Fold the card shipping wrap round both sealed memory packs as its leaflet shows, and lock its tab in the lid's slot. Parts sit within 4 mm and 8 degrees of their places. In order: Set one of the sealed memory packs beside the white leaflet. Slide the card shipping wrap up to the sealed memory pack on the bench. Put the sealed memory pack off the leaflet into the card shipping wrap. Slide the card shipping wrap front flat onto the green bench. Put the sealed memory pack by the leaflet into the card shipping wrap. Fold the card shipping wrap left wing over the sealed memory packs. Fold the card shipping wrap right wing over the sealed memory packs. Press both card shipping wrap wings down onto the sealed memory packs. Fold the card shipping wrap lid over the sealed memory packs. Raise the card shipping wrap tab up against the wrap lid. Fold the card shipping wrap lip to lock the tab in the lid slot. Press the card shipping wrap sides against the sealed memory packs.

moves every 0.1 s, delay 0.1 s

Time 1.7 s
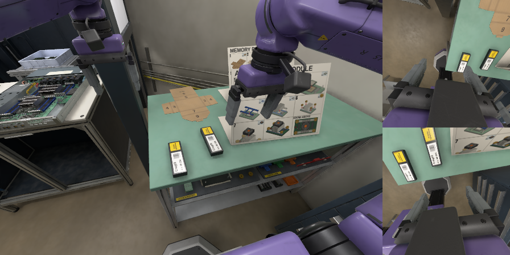C544 R534559315500600500597500524094e602528272 L444551337500600500597500524094e429516257

hold
R500498500 L500498500
R500492500e500492500 L500492500e500492500
R500484500e500483500 L500484500e500483500
R500474500e500475500 L500474500e500475500
R500467499e498470499 L500467499e501472501
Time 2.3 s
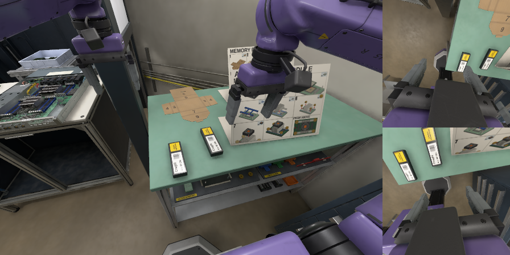C544 R534559315500600500597500524094e602527271 L444550337500600500597500524094e429516257

R500466499e498469498 L500465499e501472501
R500468500e499470499 L500468500e501472501
R500470500e499471500 L500471500e501472501
R500471500e500472500 L500472500e500472500
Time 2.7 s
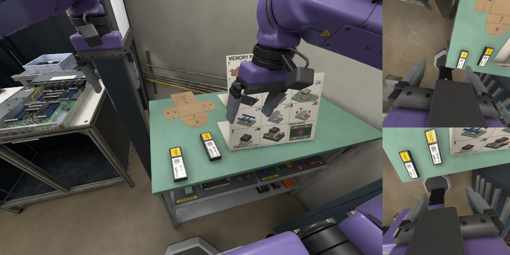C544 R534557315500600500597500524094e602527271 L444549337500600500597500524094e429517257

R500472500e500472500 L500472500e500472500
R500473500e500472500 L500472500e500472500
R500474500e501473500 L500473500e500472500
R500478500e502475501 L500477500e499471499
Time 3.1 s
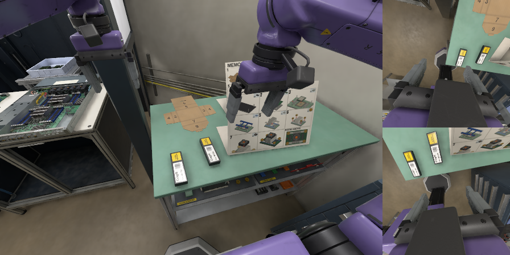C544 R534557315500600500597500524094e602527271 L444549337500600500597500524094e429517257

R500485500e502481502 L500485500e498477498
hold
hold
hold
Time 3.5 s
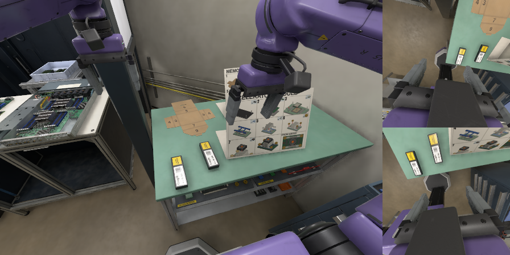C544 R534559315500600500597500524094e602528272 L444551337500600500597500524094e429516257

hold
B500500495
B501500484
R500499499 B503500467
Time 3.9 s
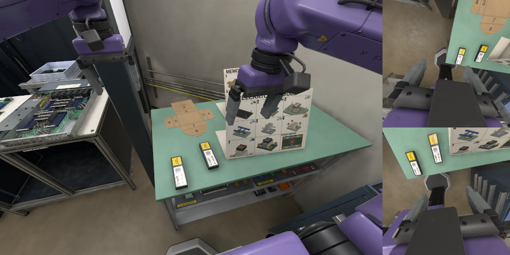C544 R534559315500600500597500524094e602528272 L444551337500600500597500524094e429516257

B505500450
R503500500 L503500502 B506500436
B506500428
B506500423
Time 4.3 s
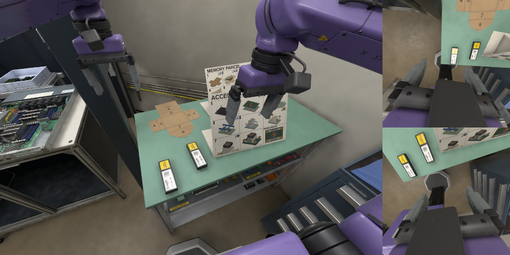C544 R534559315500600500597500524094e601528274 L445551337500600500597500524094e428516255

L501499499 B507500424
B507500428
B506500437
B504500449
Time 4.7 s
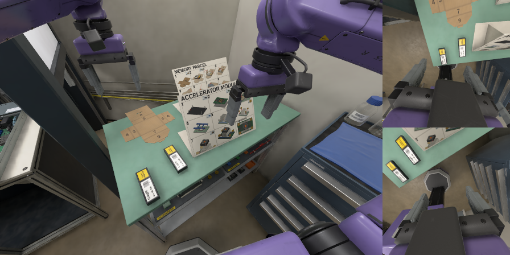C544 R534559315500600500597500524094e601528274 L445551337500600500597500524094e428517255

B503500465
R499499499 L498499498 B501500483
hold
R497499500
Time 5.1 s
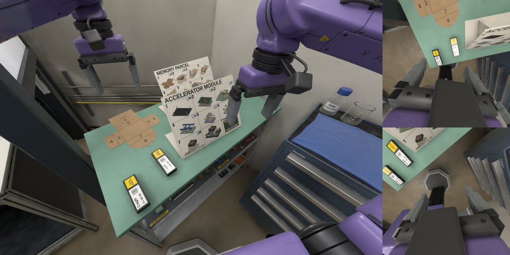C544 R534559315500600500597500524094e602528271 L445551337500600500597500524094e429517257

hold
hold
hold
hold
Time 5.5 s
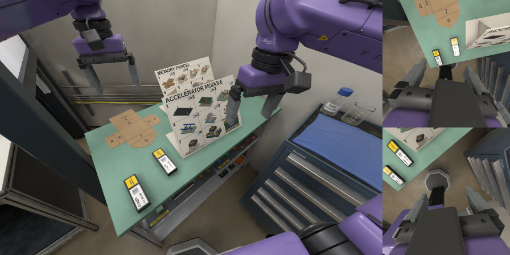C544 R534559315500600500597500524094e602528271 L444551337500600500597500524094e429516257

hold
R499500500
hold
hold
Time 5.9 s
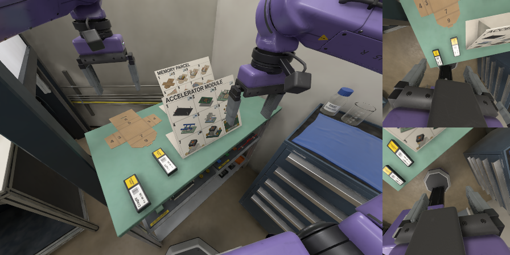C544 R534559315500600500597500524094e602528272 L444551337500600500597500524094e429517257

L500500500
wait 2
R495504498500495500500e500504507
R489510497500487500500e501510516
R480521494500476500500e499517529
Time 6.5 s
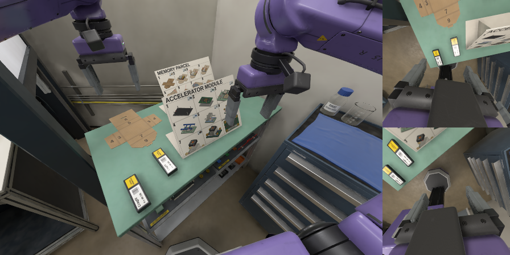C544 R533560315500600500597500526094e602528272 L444551337500600500597500524094e429517257

R472529493500466500500e496520535
R466535491500459500500e491518536
R463537490500456500500e486515534
R461537489500455501500e483510530
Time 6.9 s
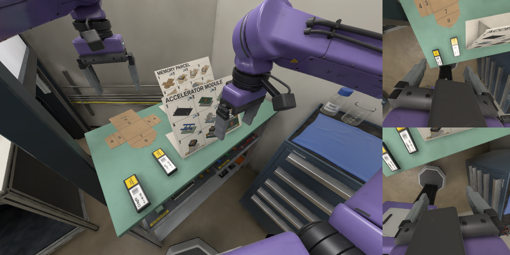C544 R525569312500600500581500559094e601533281 L444551337500600500597500524094e429516257

R461537489500455501500
R461537490500455501500
R461536490500454501500
R461535490500454501500
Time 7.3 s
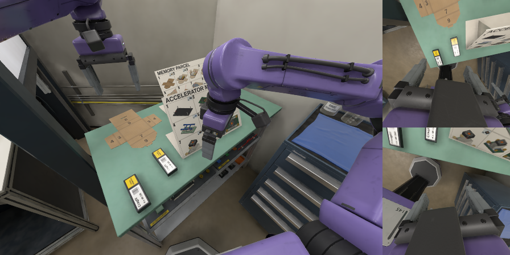C544 R512581309500600500543500590094e595536291 L444551337500600500597500524094e429516257

R461534490500454501500e468517532 L500500500
R460532491500455500500e466519532
R460531491500455500500e463521531
R460530492500455500500e461522529
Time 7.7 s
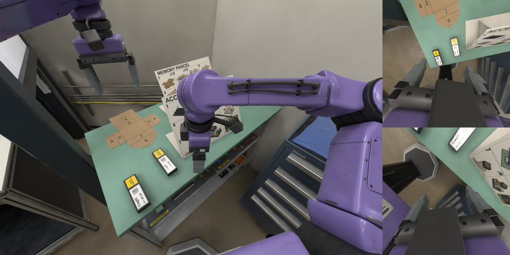C544 R500591306500600500494500600094e585540301 L444551337500600500597500524094e429516257

R460529492500455501500e460525527
R459529492500454501500
R459528492500454501500
R459527492500454501500e457530519
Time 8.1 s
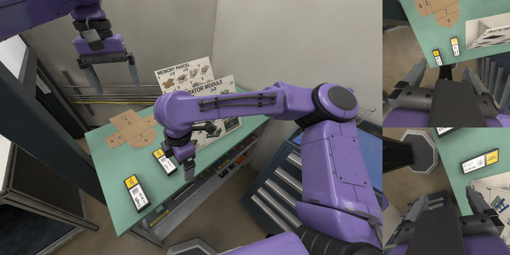C544 R487601304500600500446500584094e572548310 L444551337500600500597500524094e429517257

R459526493500455501500e457532516
R459524493500455501500e457534513
R458523494500455501500e456533509
R458522494501455500500e456534506
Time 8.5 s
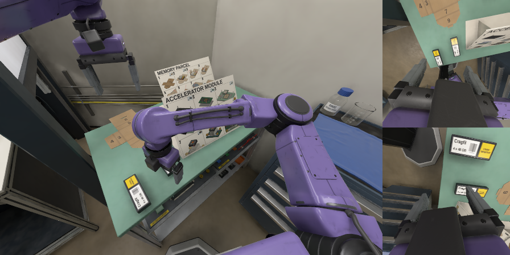C544 R474609302500600499412501548094e558557316 L444551337500600500597500524094e429516257

R458521494501454500500
R458520494501454500500
R457519495500454501496
R457519495500455501500e456533492
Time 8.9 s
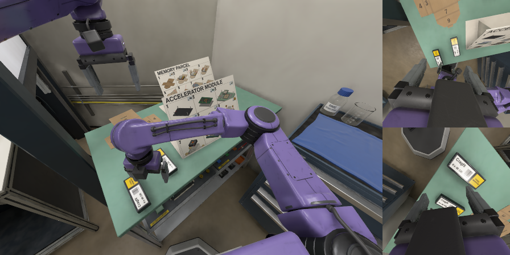C544 R461615300501600500400501499093e544568317 L444551337500600500597500524094e429516257

R458519495500455501500e458535489
R462521495501459501500e461536487
R467525496501464501494
R476532498501474501500
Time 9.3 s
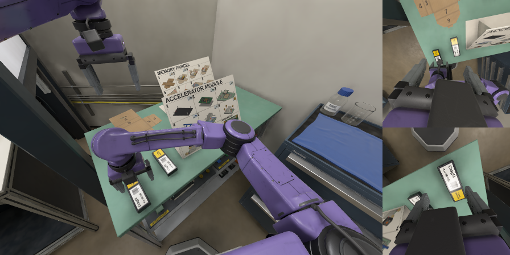C544 R448621298500600499412500453084e530578314 L444551337500600500597500524094e429517257

R486538499
R494532500501493500500
hold
R500508500
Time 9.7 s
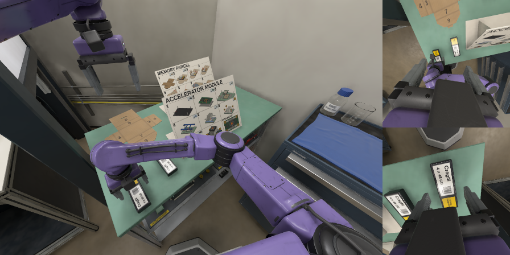C544 R443632298500600499421500438084e525588311 L444551337500600500597500524094e429516257

hold
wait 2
R500500500
hold
hold
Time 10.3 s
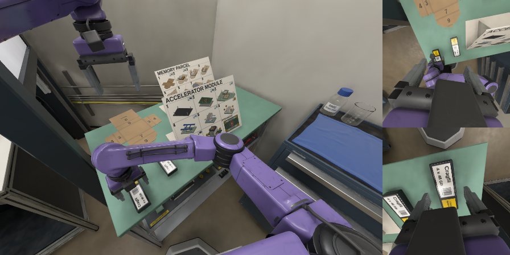C544 R443633298500600500422500438084e525589311 L444551337500600500597500524094e429516257

R500506499e501508499
R500513499500500500488
R500520499
R500520500
R500515500
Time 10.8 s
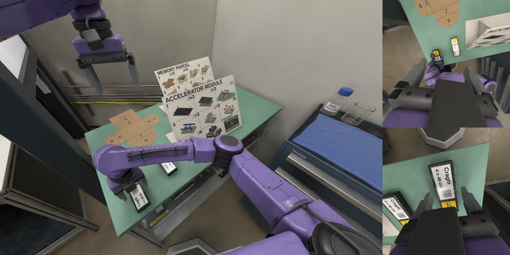C544 R443636298500600500422500438072e525591311 L444551337500600500597500524094e429517257

R500509500500500500471
R500503500
hold
hold
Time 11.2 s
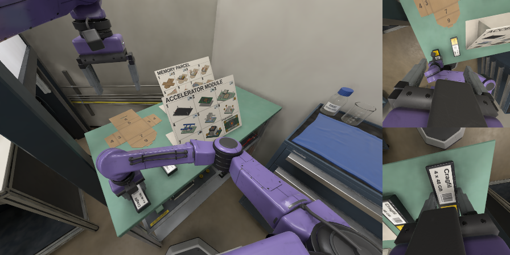C544 R443640298500600500422500438051e525593310 L444551337500600500597500524094e429517257

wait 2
R500500500
R500493500
R501484501500501500500e500491502
R505474503500504500500e504485505
R512470506500510500500e510481508
R525476513500520500500e523480513
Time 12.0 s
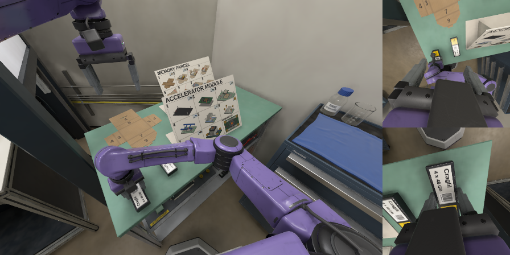C544 R443636298500600500421500439051e525591311 L444551337500600500597500524094e429516257

R537484521500530500500e537483516
R547493527500538500500
R552497530500542500500
R555499531499543500500e557486512
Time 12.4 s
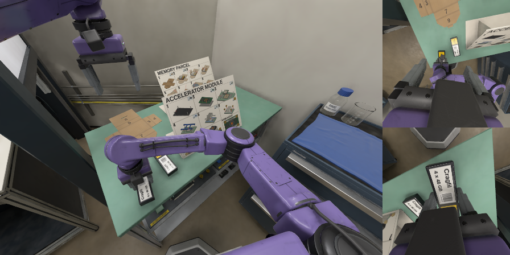C544 R453630303500600500407500462051e535585315 L444551337500600500597500524094e429516257

R556500531499542499500e558488508
R557501532499541499500e560489504
R558502533500540499500e558490500
R560503533500539499500e558491496
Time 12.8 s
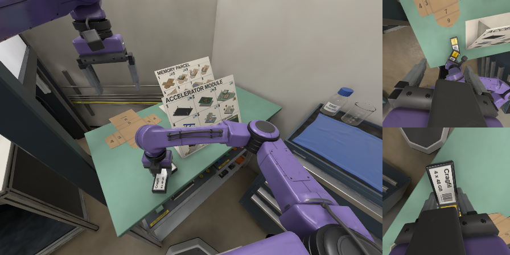C544 R470630313499600500400499508051e554581319 L444551337500600500597500524094e429516257

R561503534500537499500e559495492 Le500499500
R561504534499536499500e558496488
R562505535500535499500e554497485
R562506535500535500500e552497482
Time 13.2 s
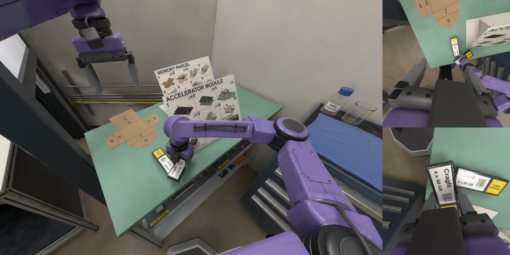C544 R489630324500600500412500548051e573579317 L444550337500600500597500524094e429517257

R559505533500533500500e549497480
R543503524500524500500e533498485
R525501513
hold
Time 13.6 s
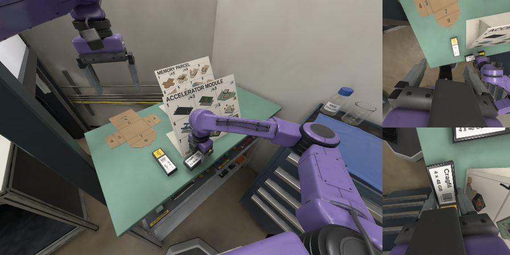C544 R507632334499600500435500576051e588578311 L444551337500600500597500524094e429517257

hold
hold
hold
hold
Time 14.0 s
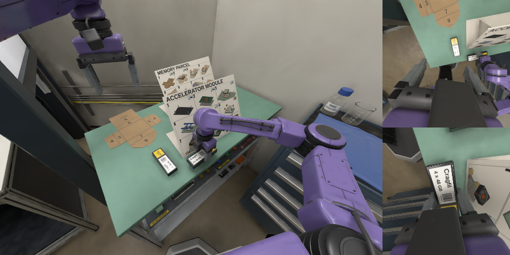C544 R510632335500600500438500578051e590578310 L444551337500600500597500524094e429517257

R500510500 L497509506502500500500
R500519500 L492520513504501501500
R500523500 L486536524506502501500
R500519501 L482548533508502502500
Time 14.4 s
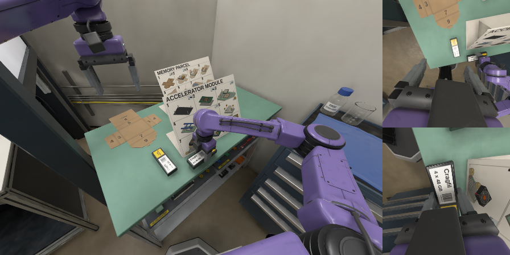C544 R510635335500600500438500578051e590579310 L444553338500600502597500524094e428517257

R500512500 L479555539510502502500
R500506500500500500517 L478559541511502502496
L477559541512503502500
R500500500 L478560541512503502493
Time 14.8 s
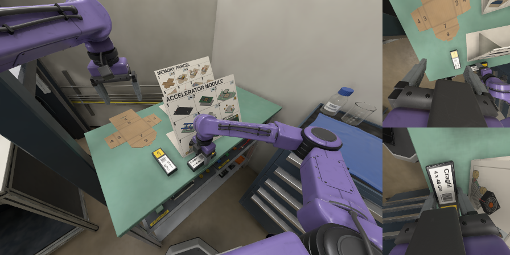C544 R510640335500600500438500578066e590581310 L438569349498599510598500521094e425520261

R500495500 L478559542512503502500
R500488500500499500500 L478560542512503502497e489523521
R496481499500497500500e497494502 L478559541512502502500e489526523
R491476496500492500500e492494504 L478559541512502502497
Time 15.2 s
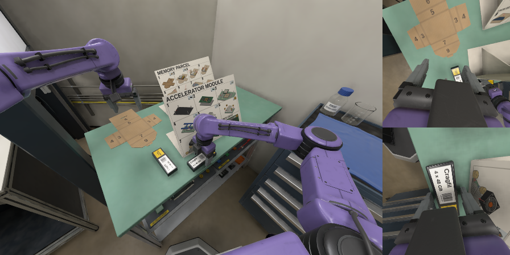C544 R510639335500600500438500578068e590580310 L431588363497597522598499518084e423526267

R479479492500482500500 L478559541512502502500
R469485488500472500500 L478559541512503502500
R460492486500464500500 L478559542512503502500
R455496485500460500500e462506514 L478559541512503502495
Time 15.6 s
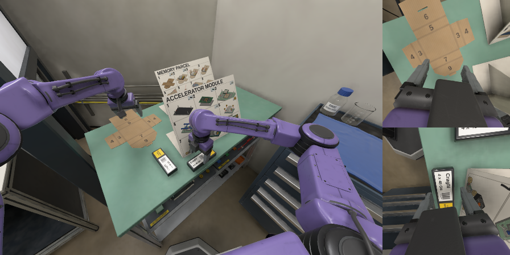C544 R505632334500600500426500568068e586579312 L424607376495594534599499516081e420537276

R454497487500459500500e460508513 L478558540512502502500
R455499489500458500500e458512511 L480557537511502502497
R457499493500458500500e458511509 L485553528509501502500
R459499497500457500500e460514506 L491547518506501501497
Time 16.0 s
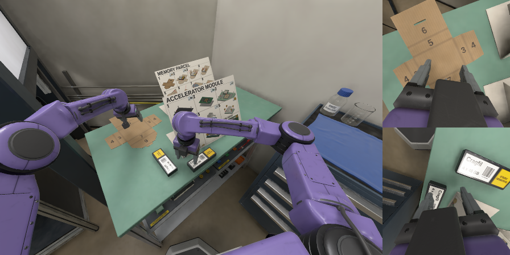C544 R491632329500600500404500529068e573581316 L417626389495589545599499513073e419552283

R461499502500458501500 L496536508
R462500505500458501503 L499526503
R463501508500458501500 L501515500
R465502508500459501512e463515498 L501508500
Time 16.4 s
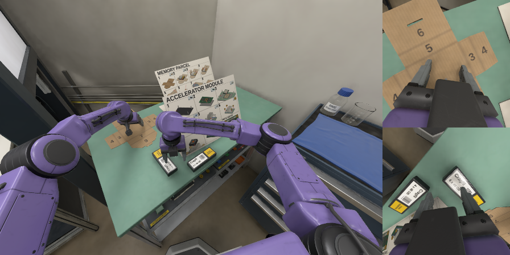C544 R478631329500600499402500482068e560585318 L415639393495587549599499512070e419564286

R469505508501463501500e466515497
R475508506501470501500e473516496
R484507505501481500500e483512496
Re491506498
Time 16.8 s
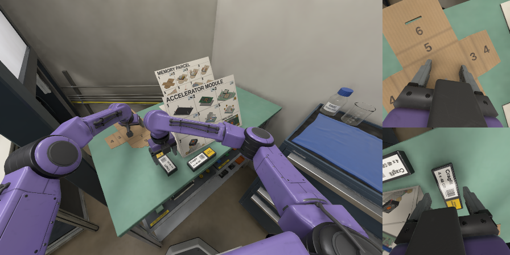C544 R467632332500600500418500443080e549589318 L415640393494587550599500512070e419564287

hold
hold
hold
hold
hold
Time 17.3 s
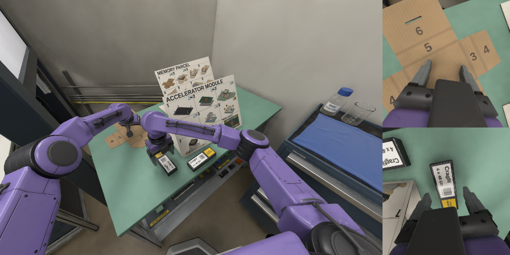C544 R465633333501600500423500436080e546591317 L415640393494587550599500512070e419564287

R500507500
R500514500500500500492
R500520499
R500520500
R499515500
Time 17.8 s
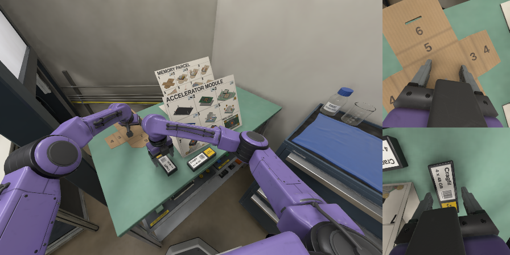C544 R465637332501600500423500436072e547592317 L415640393494587550599500512070e419564287

R500508500500500500471
hold
R500501500
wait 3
R500499500
R500492500 L500504500
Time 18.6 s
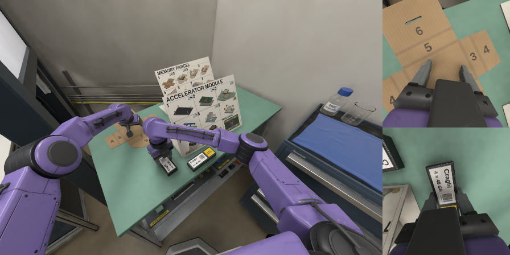C544 R465640332501600500423500436051e547594316 L415640393494586550599500512070e419564287

R500484499500501501500e501493502 L500505499
R502475496500505501500e504488503 L500506496499500500500
R505473490500512500500e507483504 L499506491
R511478481500522500500e514480505 L498506481496501500500
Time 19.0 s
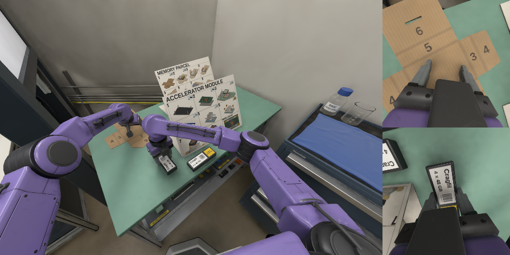C544 R465635332500600500422500438051e547592317 L414640393494586550599500512070e419564287

R516486471500532499500e519479505 L497506470495503500500
R520494467499539500500e524481504 L497506461493504499500
R522498467499543499500e525481503 L497507457493505499500
R522499474499544500500e524484501 L499507455492505499500
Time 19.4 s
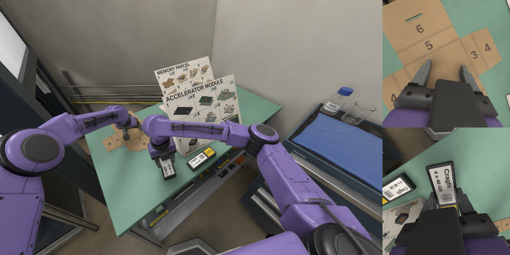C544 R470630323499600501405500468051e552586318 L414640385496588548600500509070e416556284

R522500481499545499500e523485500 L500507455492506500500
R521500490499545500500 L501507454491507500500
R521501497499545500500 L503507454491507500500e485479483
R521500503499544500500 L505507454492508500500e486482482
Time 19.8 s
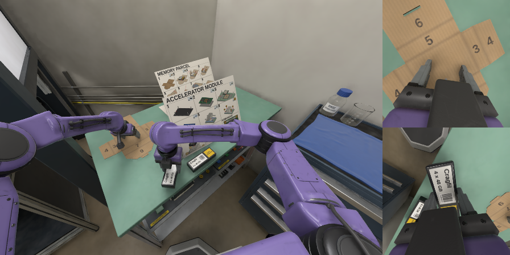C544 R477632317500600500401500517051e560582319 L414642372499591542600500503070e412547279

R521499506500544499500 L506507455492509500500
R521499508500544499500 L508507455492510500500
R519499507500542499500 L509507455491511501500
R514500505500531500500 L511507454491511501500
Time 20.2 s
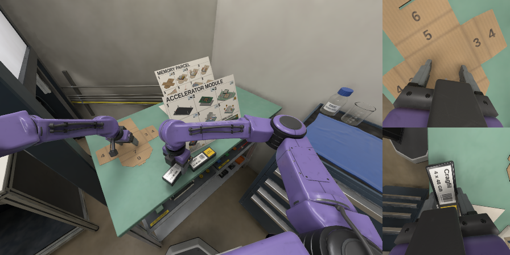C544 R484631319500600500421500562051e567576318 L416641358503593536600500493070e407540273

L512507456492511501500
L513507456492512501500
L514507457492513502500
L516507456492514502500
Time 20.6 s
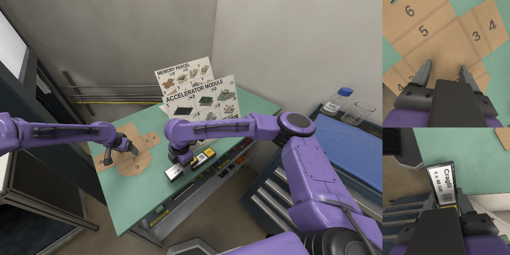C544 R487631320500600500436500577051e571573317 L419641345505596529598500481070e405534268

R499499500 L517506457493514502500
L518507457493514502500
L519507458493514502500
L520507458493515503500
